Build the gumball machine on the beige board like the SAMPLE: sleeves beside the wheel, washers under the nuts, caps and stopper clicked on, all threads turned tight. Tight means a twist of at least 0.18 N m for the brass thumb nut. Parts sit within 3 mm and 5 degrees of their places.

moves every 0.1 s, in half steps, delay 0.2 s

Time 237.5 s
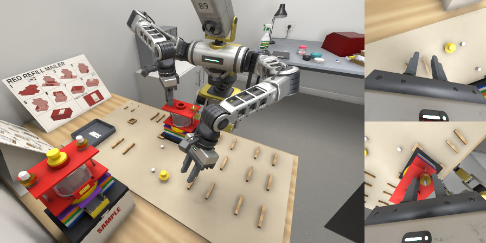C538 R479599409500600500458500591033e445531471 L496619329463591480451500587030e577563379

R500502500500410500483
R500500500500456500500
R501500498500488500500
hold
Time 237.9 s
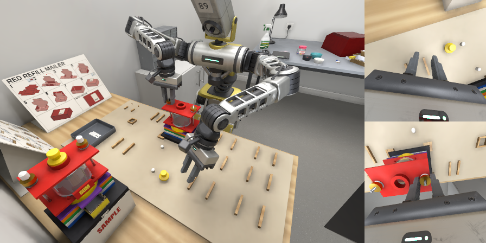C538 R479599409500600500409500541025e442536470 L496619329463591480451500587030e577563379

R500500500500526500500
R500500500500568500500
R500500500500600500500e518472506
R501500498500610500500
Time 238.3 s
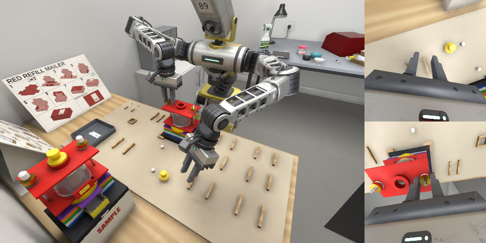C538 R479599409500600500414500551025e442536470 L496619329463591480451500587030e577563379

R501500498500612500500
R501500498500612500500
R501500498500588500500
R501500498500544500500
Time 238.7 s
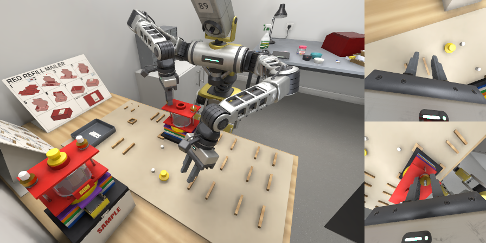C538 R479599409500600500477500597025e446531471 L496619329463591480451500587030e577563379

hold
hold
R501500498500532500500
R501500498500556500500
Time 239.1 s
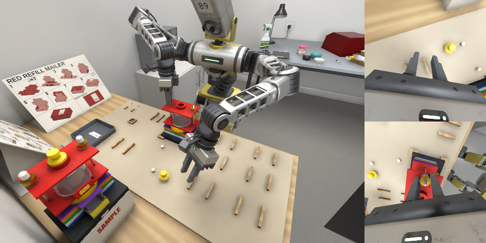C538 R479599409500600500506500600025e448528472 L496619329463591480451500587030e577563379

R501500498500542500500
R498500499500516500500
hold
hold
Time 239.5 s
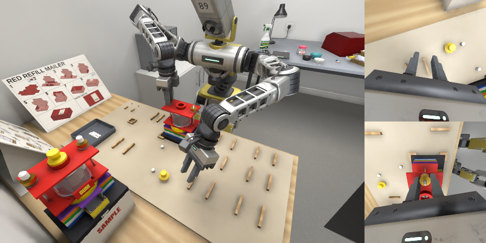C538 R479599409500600500532500595025e450526472 L496619329463591480451500587030e577563379

R498500499499530502500e513486502
R498500499499554502500
R501500498500540500500
R501500498500514500490
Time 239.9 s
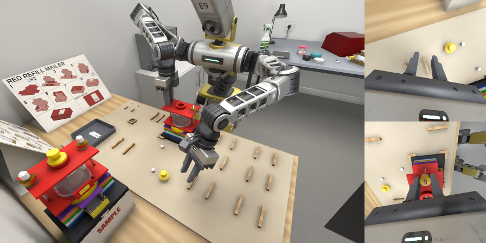C538 R479599409500600500545500589024e450525472 L496619329463591480451500587030e577563379

hold
hold
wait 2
R500500500500530500500
R500500500498556499500
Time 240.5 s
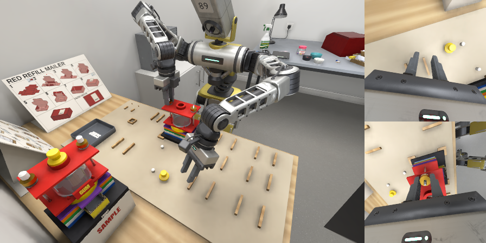C538 R479599409500600500555500583023e452524472 L496619329463591480451500587030e577563379

R500500500500544500500
R500500500500518500500
hold
hold
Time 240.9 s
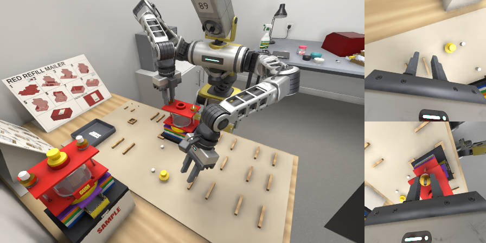C538 R479599409500600500574500567023e454522473 L496619329463591480451500587030e577563379

R500500500500504500510
hold
hold
hold
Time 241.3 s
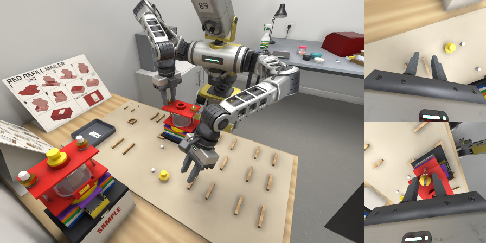C538 R479599409500600500575500566033e454522473 L496619329463591480451500587030e577563379

R500500500500478500500
R500500500500442500500
R500500500500416500500
R500500500500406500500
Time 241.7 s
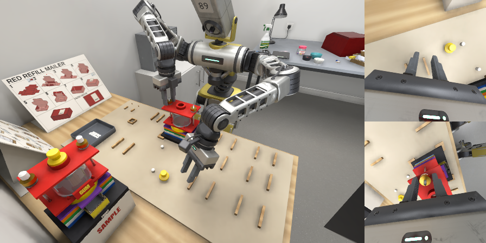C538 R479599409500600500567500574033e454522473 L496619329463591480451500587030e577563379

R500500500500404500500
R500500500500404500500
R500502500500406500500
R500502500500406500500
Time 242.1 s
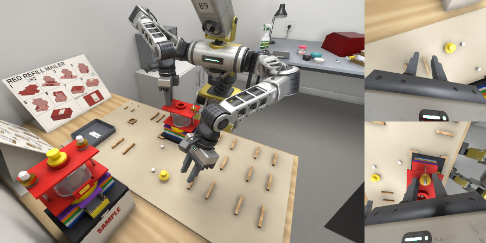C538 R479599409500600500505500600033e448527472 L496619329463591480451500587030e577563379

R500500500500426500500e490514497
R500500500500462500500
hold
hold
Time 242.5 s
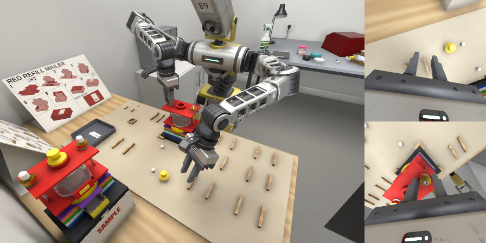C538 R479599409500600500449500586033e444532471 L496619329463591480451500587030e577563379

R500500500500502500483
hold
hold
hold
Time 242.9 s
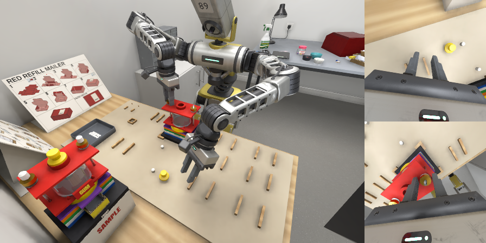C538 R479599409500600500448500585025e444532471 L496619329463591480451500587030e577563379

R501500498500518500500
R501500498500550500500
R501500498500576500500
R501500498500584500500
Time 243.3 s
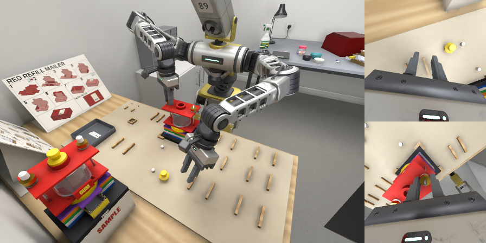C538 R479599409500600500455500590025e445532471 L496619329463591480451500587030e577563379

R498500499500566500500
R500498500500532500490
hold
R501498498
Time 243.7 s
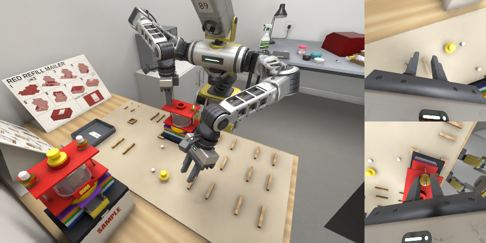C538 R479599409500600500503500600024e447529471 L496619329463591480451500587030e577563379

R501498498498504499500
hold
hold
R501498498500532500500
R501498498500556500500
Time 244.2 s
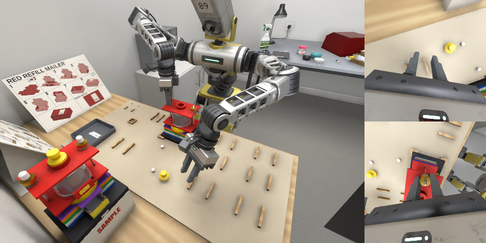C538 R479599409500600500505500600023e447528472 L496619329463591480451500587030e577563379

R501498498500546500500
R498500499
hold
hold
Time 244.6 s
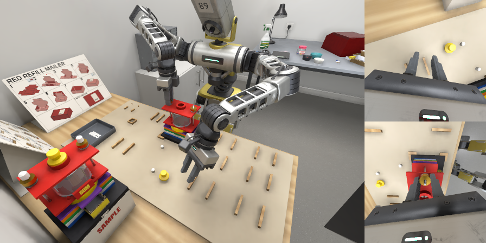C538 R479599409500600500529500596025e449527472 L496619329463591480451500587030e577563379

R498500499499502502511
hold
R498500499500502500500
hold
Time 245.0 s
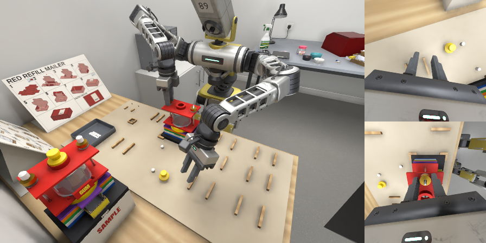C538 R479599409500600500531500595036e449527472 L496619329463591480451500587030e577563379

R502494501500474500500e500500503
R502482501500428500500
R500472500500394500500
R498472499500384500500
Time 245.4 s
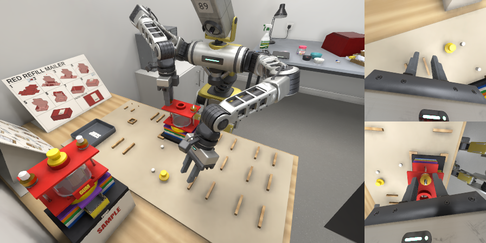C538 R479598409500600500517500598036e449526472 L496619329463591480451500587030e577563379

R504474498500382500500
R512476494500380500500
R517478490500380500500e500514483
R521480488500382500500
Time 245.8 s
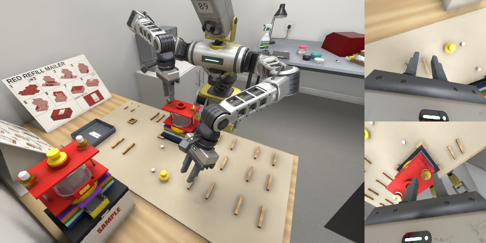C538 R480592409500600500437500578036e445531472 L496619329463591480451500587030e577563379

R522484487500382500500
R525494486500382500500
R527500483500382500500
R529502481500380500500
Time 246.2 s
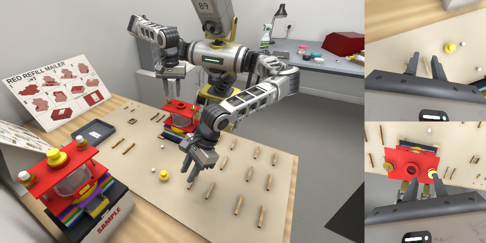C538 R484589406500600500400500502036e445535467 L496619329463591480451500587030e577563379

R530502483500380500500e516518472
R530502483500382500500
R530502483500382500500
R527502483500382500500
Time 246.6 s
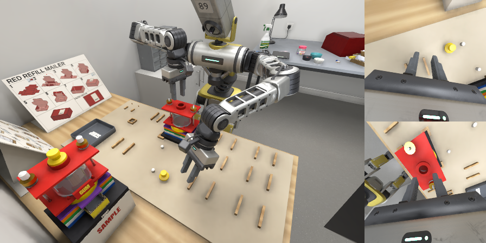C538 R490589402500600500435500424036e448540461 L496619329463591480451500587030e577563379

R527502483500380500500
R529502481500380500500
R530504483500382500500e522516477
R529502484501382498500e524512478
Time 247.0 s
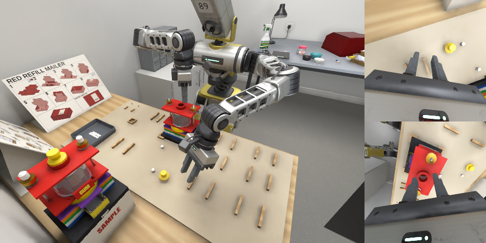C538 R497589399500600500516500401036e452545455 L496619329463591480451500587030e577563379

R525504486500382500505e521514481
R519506487500380500500e516518485
R516508489500380500500e512518487
R513506492500382500500
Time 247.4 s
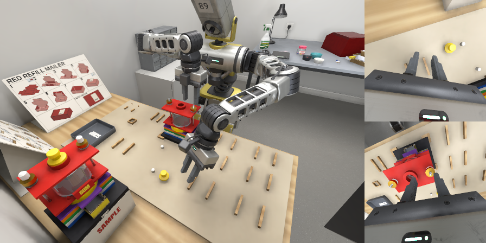C538 R502590395500600500586500449041e457548450 L496619329463591480451500587030e577563379

R511506496500408500500
R505504496500454500500
hold
R500500500500498500500
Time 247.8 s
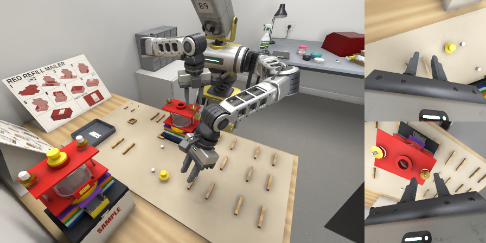C538 R505591394500600500598500520041e459552447 L496619329463591480451500587030e577563379

hold
hold
R500516500
R500530500
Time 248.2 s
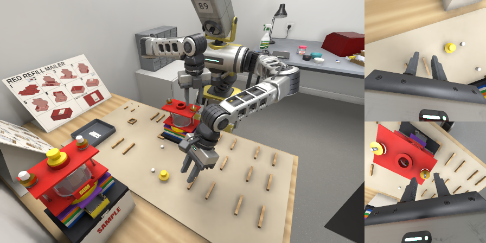C538 R505591394500600500598500522041e459552447 L496619329463591480451500587030e577563379

R498538499
R498532499
R500520500
hold
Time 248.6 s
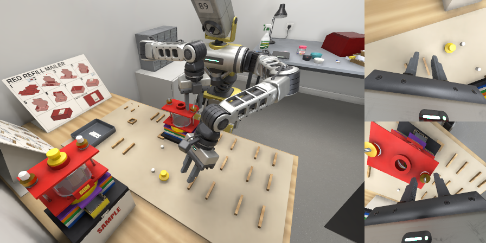C538 R505598393500600500598500522041e458555447 L496619329463591480451500587030e577563379

hold
hold
R500500500500500500475
hold
R500500500
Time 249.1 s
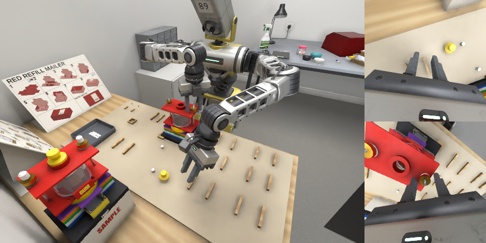C538 R505599393500600500598500522041e458556446 L496619329463591480451500587030e577563379

hold
R500500500500526500500
R500500500500570500500
R500500500500602500500
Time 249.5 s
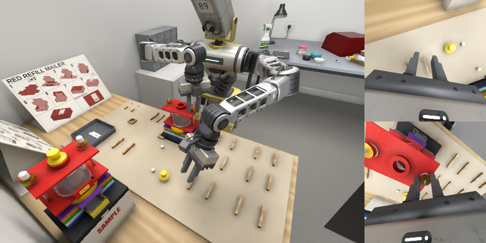C538 R505599393500600500598500520024e458556446 L496619329463591480451500587030e577563379

R500500500500614500500
R500500500500614500500
R500500500500614500500e501482506
R500500500500616500500
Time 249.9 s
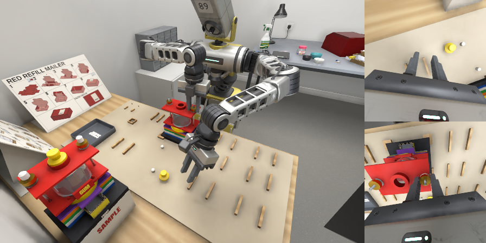C538 R505599393500600500586500449024e458554447 L496619329463591480451500587030e577563379

R500500500500616500500
R500500500500614500500
R501500498500614500500
R501500498500614500500
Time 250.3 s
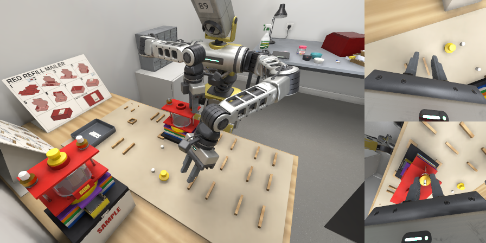C538 R505599394500600500519500402024e458551448 L496619329463591480451500587030e577563379

R501500498499616502500
R501500498499616502500e507476508
R501500498500614500500
R500500497500614500500
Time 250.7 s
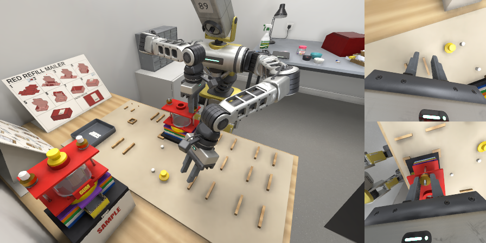C538 R505599394500600500440500420024e458548449 L496619329463591480451500587030e577563379

R498500499500616500500
R500500500500616500490
R500500500500614500500
R500500500500614500500e514472508
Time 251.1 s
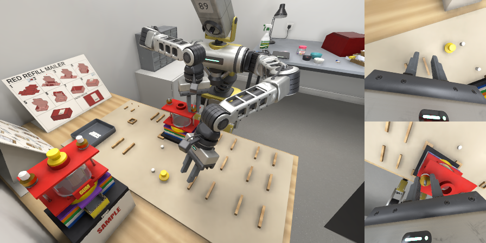C538 R505599393500600500400500492023e460544450 L496619329463591480451500587030e577563379

R500500500500616500500
R500500500500616500500
R500500500500614500500
R500500500500614500500
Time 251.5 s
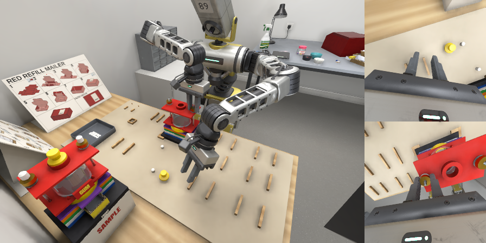C538 R505599394500600500428500569023e462539452 L496619329463591480451500587030e577563379

R500500500500616500500
R500500500500616500500
R500500500500614500500
R500500497500590500500
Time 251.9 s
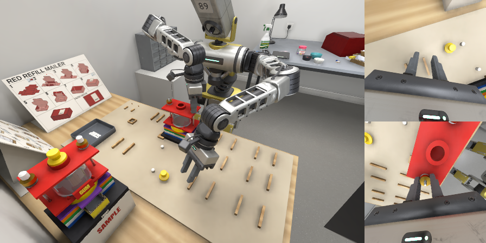C538 R505599394500600500504500600023e465534453 L496619329463591480451500587030e577563379

R500500497500546500500
hold
hold
R500498497500500500510
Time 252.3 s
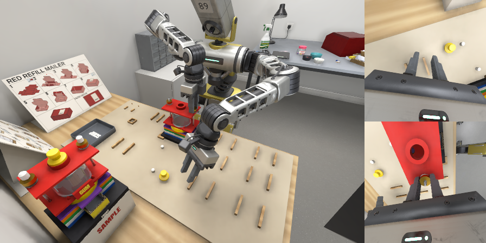C538 R505599394500600500552500585023e469530454 L496619329463591480451500587030e577563379

hold
R500500500
hold
R500500500500492500500
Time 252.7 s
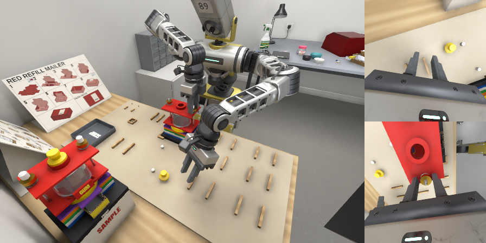C538 R505599393500600500553500585033e469530454 L496619329463591480451500587030e577563379

R500500500500458500500
R500500500500422500500
R500500500500404500500
R498500499500400500500
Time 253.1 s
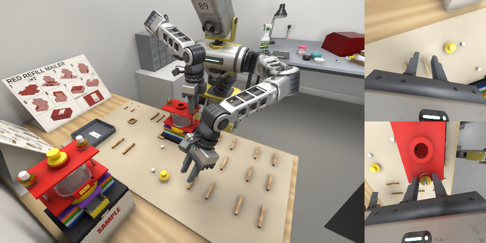C538 R505599393500600500534500594033e468531454 L496619329463591480451500587030e577563379

R500500500500400500500
R500500500500400500500e489514494
R500500500500400500500
R500500500499408502500
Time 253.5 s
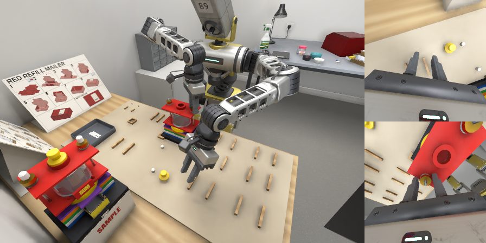C538 R505599393500600500462500593033e464536452 L496619329463591480451500587030e577563379

R500502500500442500500
R500500500500478500500
hold
R500500500500500500483
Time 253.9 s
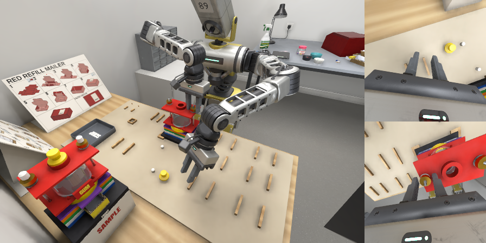C538 R505599393500600500420500560033e462539451 L496619329463591480451500587030e577563379

hold
hold
hold
R500500500500508500500
R500500500500546500490
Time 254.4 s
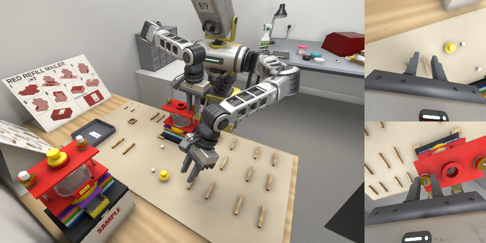C538 R505599393500600500420500560024e462539451 L496619329463591480451500587030e577563379

R500500500500586500500
R500500500500606500500
R500500500500604500500
R500500500500566500500
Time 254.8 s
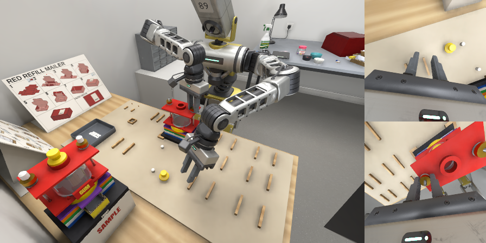C538 R505599393500600500443500582023e463537452 L496619329463591480451500587030e577563379

R501500498500526500500
hold
hold
R498500499500532500500
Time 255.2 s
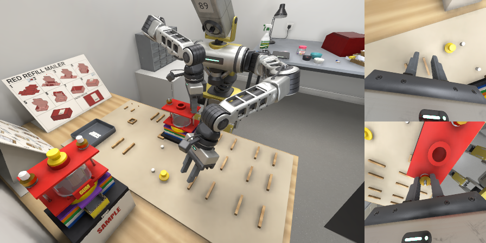C538 R505599394500600500487500599024e465534453 L496619329463591480451500587030e577563379

R498500499500556500500
R501500498500544500500
hold
R501500498
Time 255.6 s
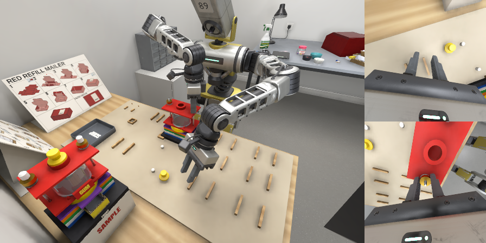C538 R504599394500600500507500600025e466533453 L496619329463591480451500587030e577563379

hold
R501500498500506500500
R501500498500530500500
R501500498499552502500
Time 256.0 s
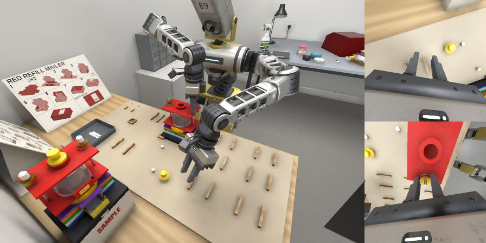C538 R505599394500600500514500599025e466533453 L496619329463591480451500587030e577563379

R498500499499540502500
R498500499
hold
hold
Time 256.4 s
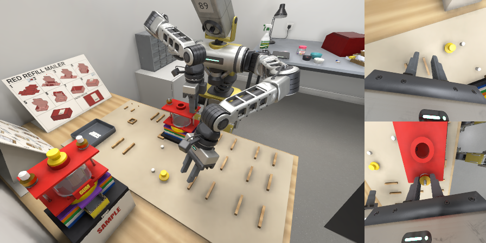C538 R505599394499600500539500592023e468531454 L496619329463591480451500587030e577563379

R498500499500528500500
R498500499500554500500
R500500497500544500500
hold
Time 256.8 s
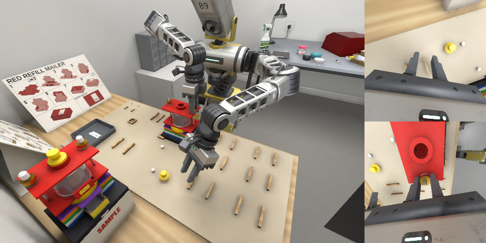C538 R505599394500600500546500589023e468531454 L496619329463591480451500587030e577563379

hold
R498500499498504499512
hold
R500500500
